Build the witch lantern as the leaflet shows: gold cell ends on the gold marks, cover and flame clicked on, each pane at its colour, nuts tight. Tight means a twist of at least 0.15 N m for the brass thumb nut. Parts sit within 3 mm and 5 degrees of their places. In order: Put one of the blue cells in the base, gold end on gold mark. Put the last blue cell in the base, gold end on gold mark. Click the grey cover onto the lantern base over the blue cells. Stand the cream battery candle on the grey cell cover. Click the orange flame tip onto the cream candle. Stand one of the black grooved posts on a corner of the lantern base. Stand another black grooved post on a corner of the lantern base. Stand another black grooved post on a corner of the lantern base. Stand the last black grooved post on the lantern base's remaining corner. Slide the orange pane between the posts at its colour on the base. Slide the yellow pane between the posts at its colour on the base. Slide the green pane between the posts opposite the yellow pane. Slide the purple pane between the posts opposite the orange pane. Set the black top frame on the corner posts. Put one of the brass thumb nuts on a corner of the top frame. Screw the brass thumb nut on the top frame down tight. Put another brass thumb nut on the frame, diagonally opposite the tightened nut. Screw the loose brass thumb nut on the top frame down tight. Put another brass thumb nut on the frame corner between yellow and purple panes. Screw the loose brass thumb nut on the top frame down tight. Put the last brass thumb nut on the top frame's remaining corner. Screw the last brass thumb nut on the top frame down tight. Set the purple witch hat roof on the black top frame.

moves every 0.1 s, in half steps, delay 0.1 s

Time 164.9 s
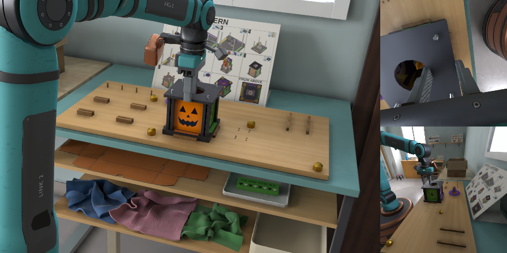C526 R505618534500600499470500404039

R499498499
hold
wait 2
R499494499
R494476497501498499500
R483456498501492496500
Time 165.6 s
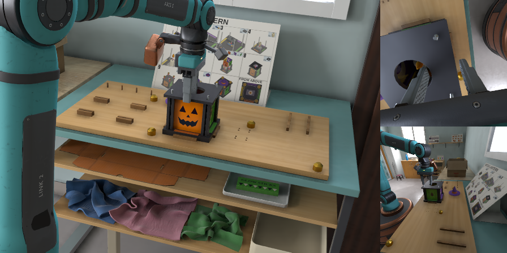C526 R505618534500600499470499404051

R452444497498478487500
R415450496496460478500
R387476497496448469500
R378510498497442468500
R394556498499450472500
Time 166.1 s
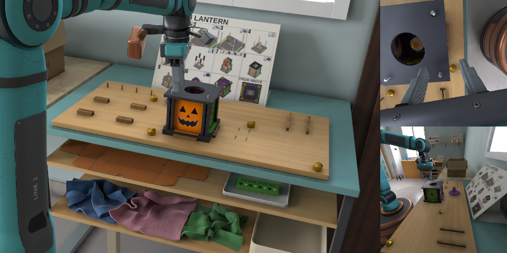C526 R495610533511599499488500401051

R421592498500462479484
R453614498501476487500
R477616498
R491598498
R497574497
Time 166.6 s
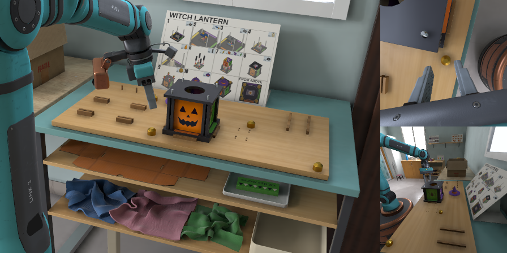C526 R479627533525597503513499401035

R499542499
hold
hold
hold
R500498497
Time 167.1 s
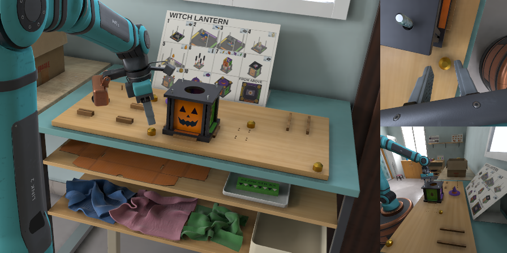C526 R479637533525597503514500401035

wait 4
R501498499
hold
hold
R501510496500516500500
R501524496500528500500
R501538496500528500500
R500542497
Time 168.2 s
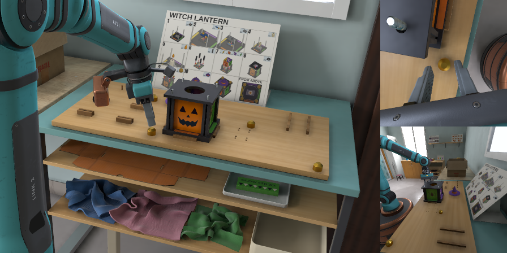C526 R479638533525597502508500400035

R500536497
R499528499
R500518500
hold
hold
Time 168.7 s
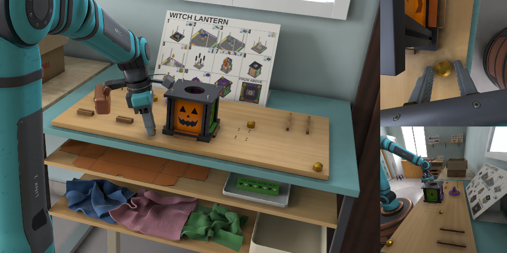C526 R480646533525597500500500400035

R500498497
hold
hold
R499498499500500500465
hold
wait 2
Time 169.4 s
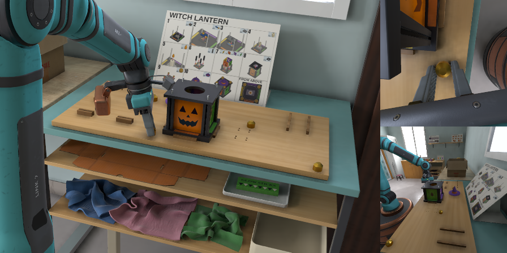C526 R480646533525597500500500400024

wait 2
R500476497
R501452499
R501416499
R503390500500498500500
R504374501500492500500
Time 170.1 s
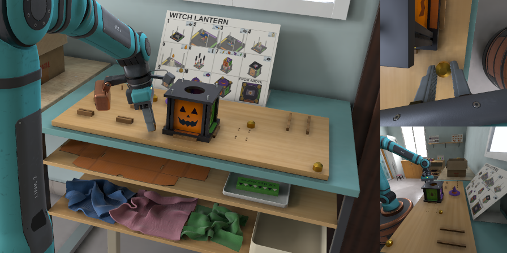C526 R480641533525597500500500400024

R510366501500482500500
R519368503500468500500
R529376507500454500500
R542394511499434499500
R552418514499418499500
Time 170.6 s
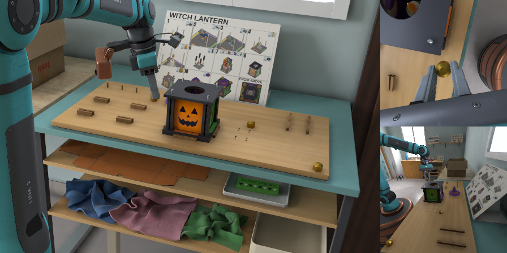C526 R482615534524597504515500401024

R553456516499412499500
R549490515499418499500
R534518510500442497500
R520530505500468497500
R506524500
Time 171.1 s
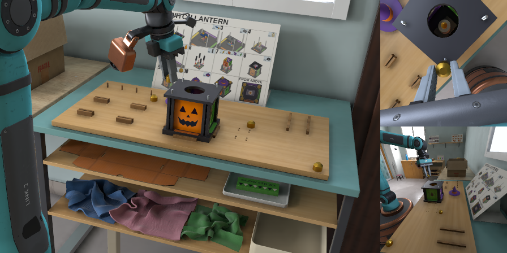C526 R492607537519597515564499423024

R501514499500496500500
hold
hold
R499498499
hold
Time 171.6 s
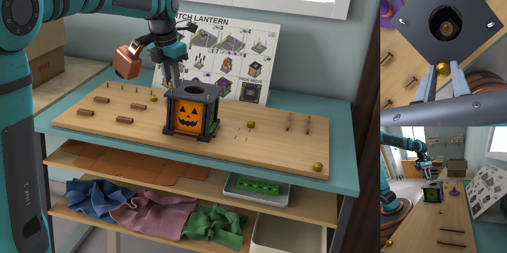C526 R493610537519597516569499427024

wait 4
R499506499
R499514499
R499520499
R499520499
hold
hold
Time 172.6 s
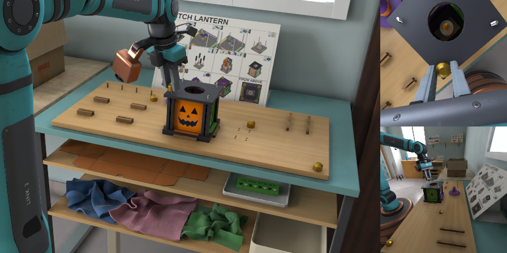C526 R493613537519597516569499427024

hold
hold
hold
R500500497500500500510
hold
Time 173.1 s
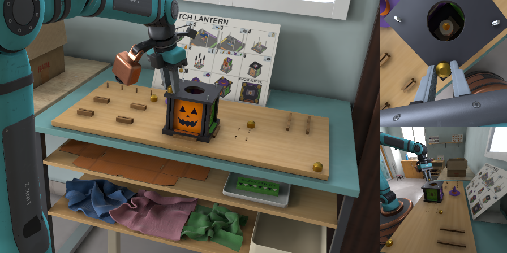C526 R493614537519597516569499427024

hold
R499498499
R499498499497500503500
R499498499492500509500
R499498499487500518500
R499498499480500525500
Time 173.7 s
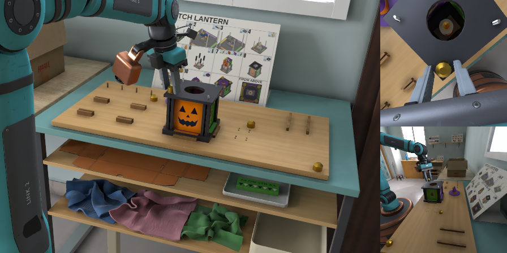C526 R492614537517597515569499427034

R500498497479500527500
R500500497479500524500
R500498497485500516500
hold
hold
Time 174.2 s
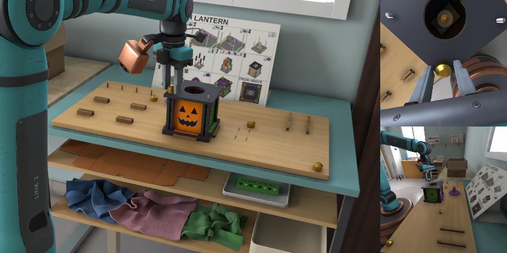C526 R492615537502600501569500427034

hold
hold
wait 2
R499498499500500500466
hold
hold
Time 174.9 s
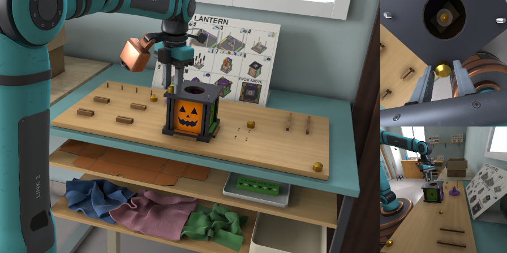C526 R492615537500600500569500427025

hold
R499500499500508500500
R500502497500524500500
R500502497500554500500
R500502497500590500500
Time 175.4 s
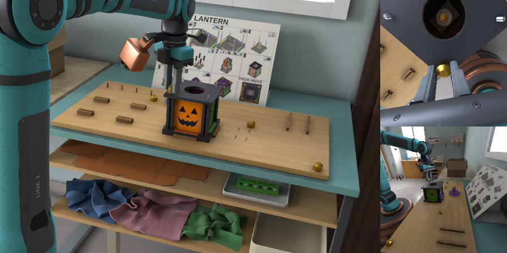C526 R492615537500600500566500425024

R500502497500618500500
R500502497500634500500
R500502497501638501500
R500502497500640500500
R500502497500642500500
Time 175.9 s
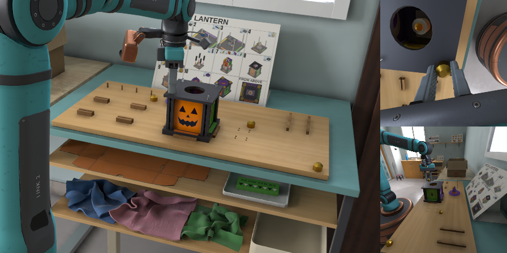C526 R492615537500600500496500400024

R500502497501642499500
R500502497501642499500
R500502497501642499500
R500502497500642500500
R500502497501642499500
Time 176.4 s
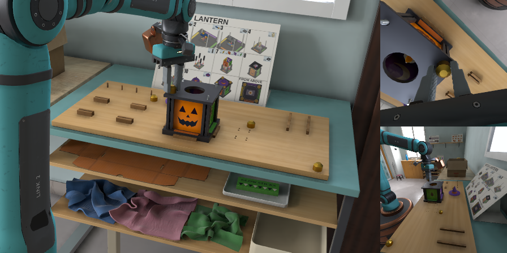C526 R492615537500600500415500448024

R500502497501642499500
R500502497501642499500
R500502497500642500500
R500502497500642500500
R500502497500642500500
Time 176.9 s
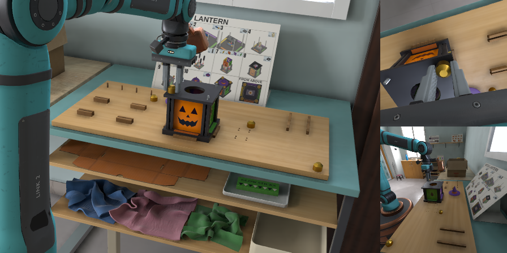C526 R493615537500600500409500542024

R500502497500642500500
R498502496500642500500
R497502497500642500500
R499502499500642500500
R499502499500642500500
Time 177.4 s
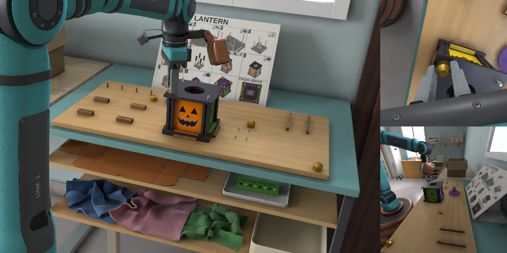C526 R493615537500600501485499599024

R499502499500642500500
R499502499500642500500
R499502499500642500500
R499502499500642500500
R499502499501642501500
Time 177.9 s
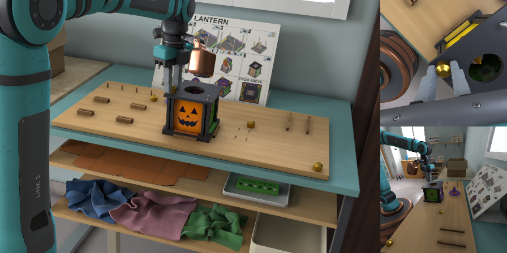C526 R493615537501600500575499567024

R499502499501642501500
R499502499501618501500
R499502499500576500500
hold
R499502499500514500500
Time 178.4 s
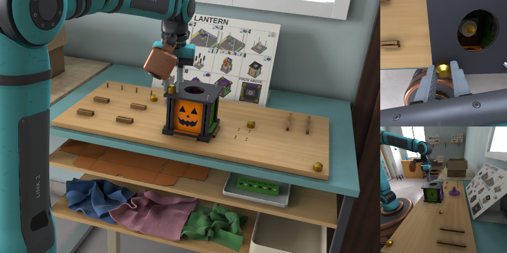C526 R492615537501600500599499486024

hold
hold
hold
R499498499
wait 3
R499498499500500500510
hold
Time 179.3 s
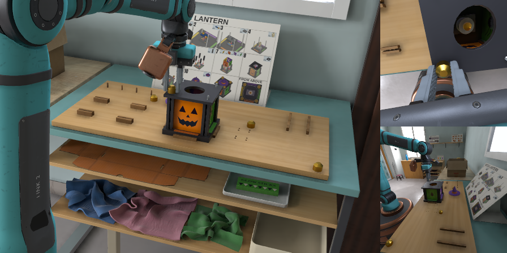C526 R492615537501600500598499480024

hold
hold
R500498497500496500500
R500498497500464500500
R500500497500422500500
R499500499500384500500
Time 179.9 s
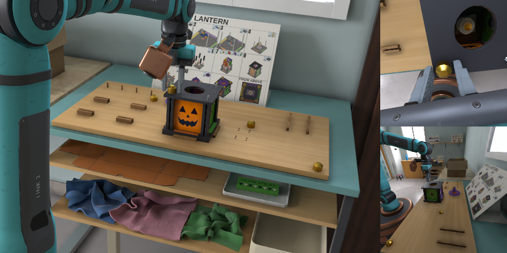C526 R492615537500600500599500484034

R499500499500364500500
R499500499500356500500
R499498499500354500500
R499498499500354500500
R499496499500354500500
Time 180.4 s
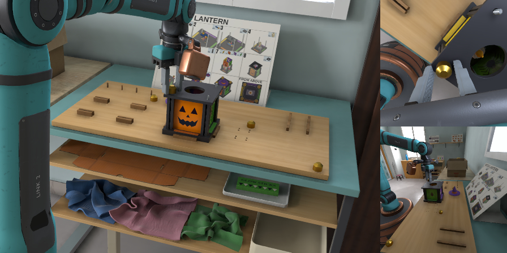C526 R492615537500600500574500567034

R499496499500354500500
R499496499501352499500
R499498499501352499500
R500498497501352499500
R500498497500354500500
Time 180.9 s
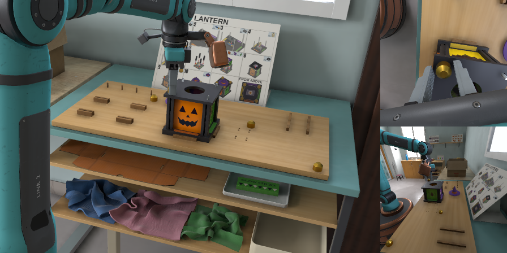C526 R492615537500600500481500598034

R500496497500354500500
R499496499500354500500
R499496499500354500500
R499498499500354500500
R500498497500354500500
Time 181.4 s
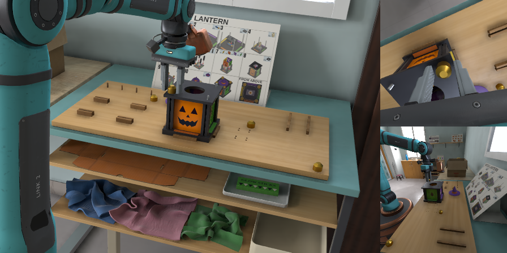C526 R492615537501600500406501535034

R500498497501354501500
R500496497499354501500
R499496499499352501500
R500496500500352500500
R500498500500352500500
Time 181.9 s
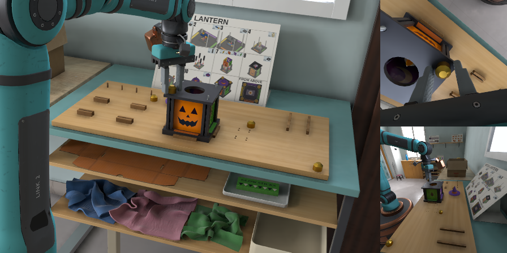C526 R492615537501600500422500438034

R499498499500354500500
R499498499499354501500
R499498499499354501500
R500496497499354501500
R500498497500354500500
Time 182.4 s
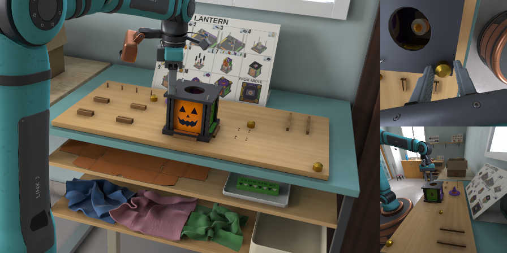C526 R492615537500600500513500401034

R499496499499386499500
R499498499499430499500
hold
R499498499500492500500
hold
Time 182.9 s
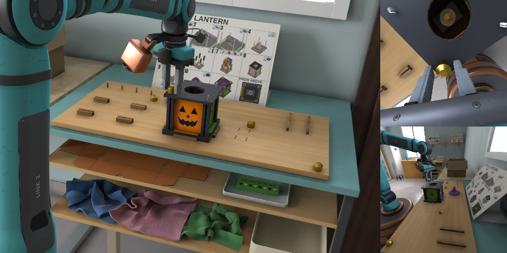C526 R492615537500600500575500433034

hold
R500498497500500500466
hold
hold
hold
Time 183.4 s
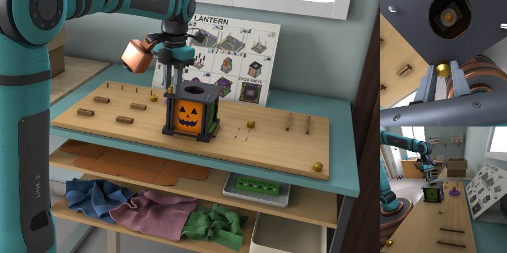C526 R492615537500600500575500434024

R499498499500514500500
R499498499500556500500
R499498499500598500500
R499498499500630500500
R500498497500642500500
R500498497500646500500
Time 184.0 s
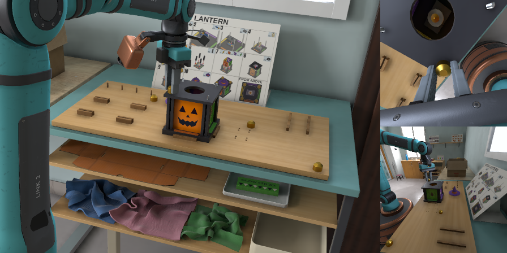C526 R492615537500600500541500409024

R500498497500646500500
R500498497500646500500
R500498497500646500500
R500498497500648500500
R500498497500648500500
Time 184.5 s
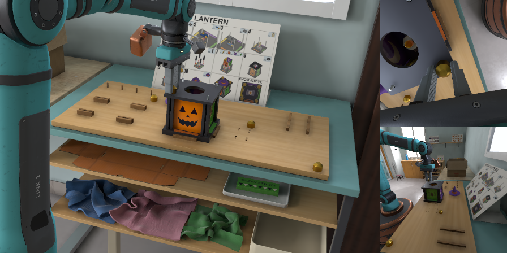C526 R492615537500600500444500417024

R500498497500648500500
R498498496500646500500
R498498496500646500500
R498498496500646500500
R498498496500646500500
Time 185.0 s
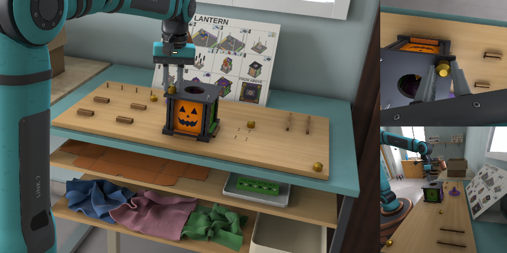C526 R492615537500600500400500506024

R498498496500648500500
R498498496500648500500
R497498497500648500500
R497498497500646500500
R497498497500646500500
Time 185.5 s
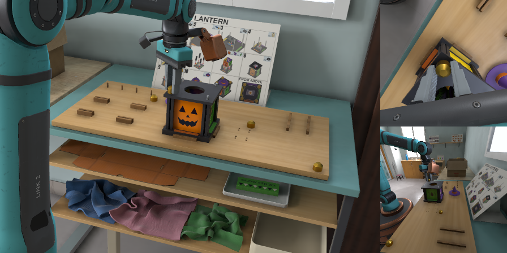C526 R493615537500600501454500589024

R497498497500646500500
R497498497500646500500
R497498497500646500500
R499498499500648500500
R499498499500648500500
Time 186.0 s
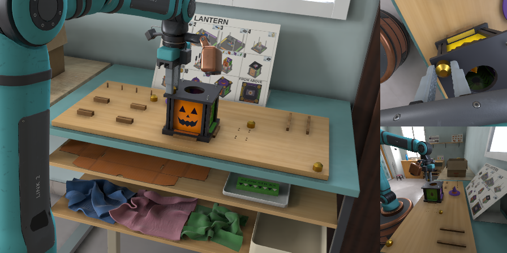C526 R493615537501600500551499586024

R499498499501648501500
R499498499501646501500
R499498499501632501500
R499498499500592500500
hold
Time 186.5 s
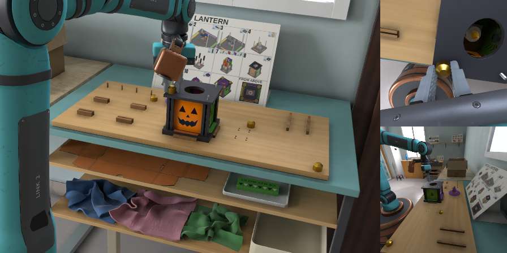C526 R492615537500600500600500501024

hold
hold
hold
R499498499500500500510
hold
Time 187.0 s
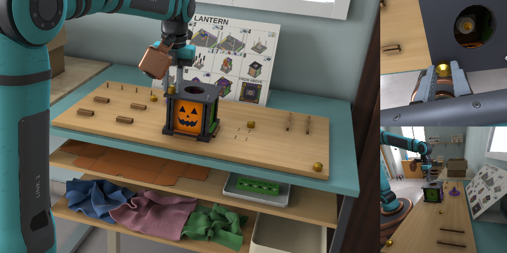C526 R492615537500600500598500480024

hold
hold
hold
R499498499500468500500
R499498499500424500500
R499498499500382500500
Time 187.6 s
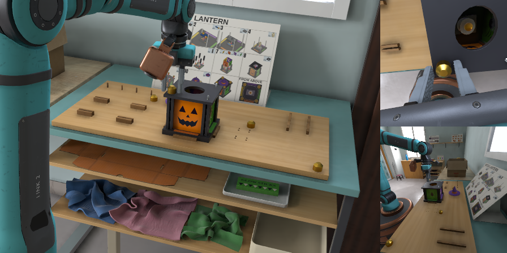C526 R492615537500600500599500488034

R499498499500362500500
R499498499500356500500
R499498499500354500500
R500496497500354500500
R500496497500352500500
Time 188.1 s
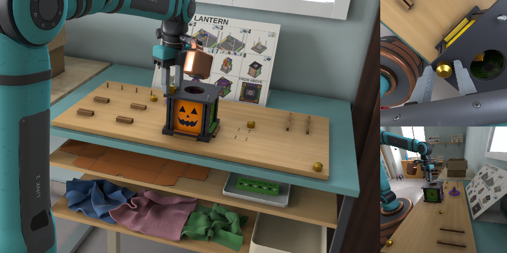C526 R492615537500600500568500574034

R500498497501352499500
R499498499501352499500
R499498499501354499500
R499498499500354500500
R499498499500354500500
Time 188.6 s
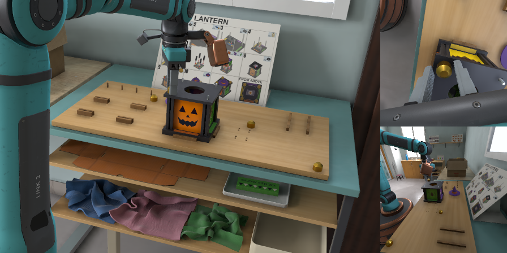C526 R492615537500600500471500596034

R499498499500354500500
R500496497500354500500
R500496497500354500500
R500498497501354501500
R499498499501352501500
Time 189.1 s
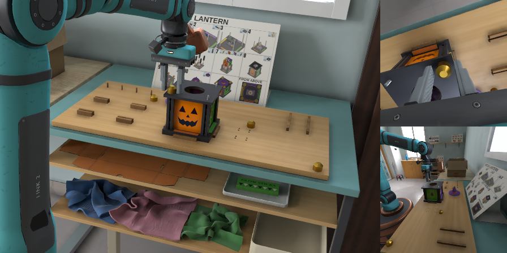C526 R492615537501600500403501525034

R499498499500352500500
R499498499500354500500
R499498499500354500500
R500498497499354501500
R500498497499354501500
